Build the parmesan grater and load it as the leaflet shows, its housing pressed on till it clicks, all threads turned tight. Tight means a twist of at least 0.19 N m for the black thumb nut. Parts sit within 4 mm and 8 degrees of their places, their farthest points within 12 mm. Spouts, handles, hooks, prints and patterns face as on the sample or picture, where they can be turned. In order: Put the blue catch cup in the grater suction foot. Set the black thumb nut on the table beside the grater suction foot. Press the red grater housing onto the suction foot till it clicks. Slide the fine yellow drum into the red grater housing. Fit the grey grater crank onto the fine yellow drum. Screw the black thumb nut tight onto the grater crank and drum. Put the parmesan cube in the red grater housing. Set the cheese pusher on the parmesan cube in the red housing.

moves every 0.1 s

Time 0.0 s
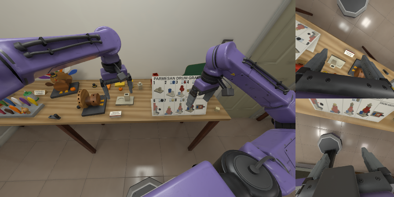C545 R558588332500600500592500539094e619571290 L465580338500600500408500461094e435521259

hold
R500497500 L500497500
R500491500e500491500 L500491500e500491500
R500481500e500482500 L500481500e500482500
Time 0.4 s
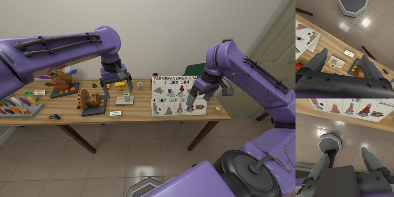C545 R558588332500600500592500539094e619572290 L465580338500600500408500461094e435522259

R500472500e499474501 L500472499e500474500
R500467499e499472503 L500467499e501471499
R499466499e499471503 L500467499e501471499
R499469500e499472502 L500470500e501471500
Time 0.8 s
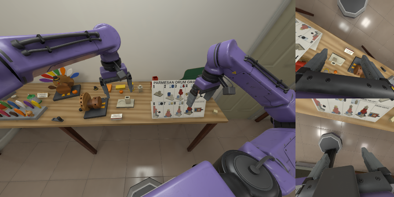C545 R558586332500600500592500539094e619572290 L465578338500600500408500461094e435522259

R500472500e500471500 L499473500e500471500
R500478500e502472496 L499478500e499472501
Re502480496
hold
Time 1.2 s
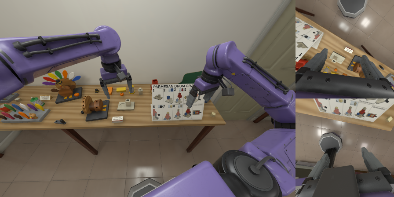C545 R558588332500600500592500539094e619572290 L465580338500600500408500461094e435521259

L500498500
hold
hold
hold
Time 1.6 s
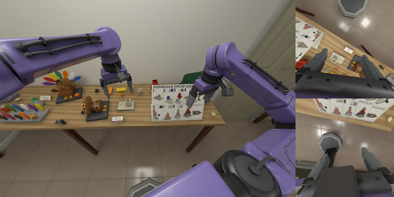C545 R558588332500600500592500539094e619571289 L465580338500600500408500461094e435521259

hold
B501500500
B507500500
B518500500
B531500500
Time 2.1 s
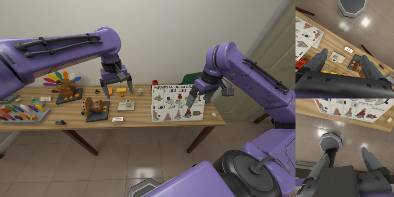C545 R558588332500600501592500539094e619571291 L465580338500600501408500461094e434521261

B542500501
B552500501
B559500501
B563500501
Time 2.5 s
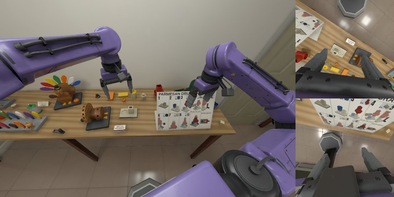C545 R558588332500600500592500539094e619571290 L465580338500600500408500461094e435521259

B564500501
B564500501
B561500500
B556500500
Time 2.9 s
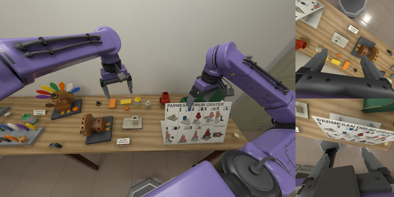C545 R558588332500600500592500539094e618571292 L465580338500600500408500461094e434521262

B548500501
B538500501
B527500500
B515500500
